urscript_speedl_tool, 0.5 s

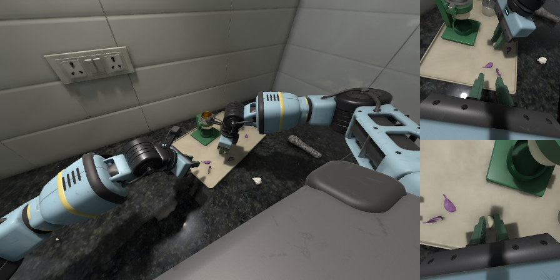R 54 489 429, -13 98 14, 26 -10 96, 19. L -61 426 317, 47 73 49, 72 0 -69, 26. Base. Head -27 45. Camera 512, 0 71 71, 100 0 0

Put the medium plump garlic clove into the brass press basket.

speedl(in_tool([-0.001, 0.001, 0.002, 0.00, 0.00, 0.00]), a=5) # right
rq_move(220) # right
speedl(in_tool([0.000, 0.000, 0.000, 0.00, 0.00, 0.00]), a=5) # left
rq_move(194) # left
set_base([0.000, 0.000, 0.000])
set_head([0.00, 0.00])
